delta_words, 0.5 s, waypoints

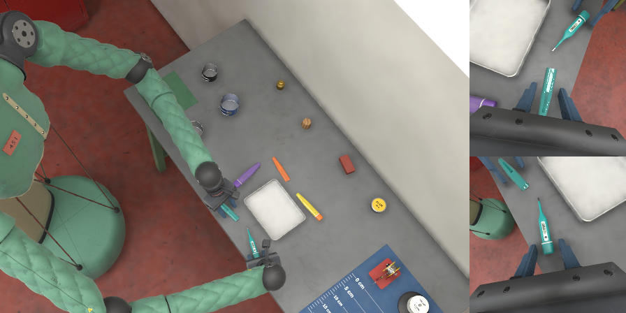R 160 1931 377, -15 86 48, 96 1 30, 42. L 58 1929 543, 34 88 -32, -69 0 -72, 43. Camera 1949, 4 93 36, 100 -4 0

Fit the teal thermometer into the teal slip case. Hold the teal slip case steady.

R down 2 near 1 tipaway 0 close 40 L down 2 close 40
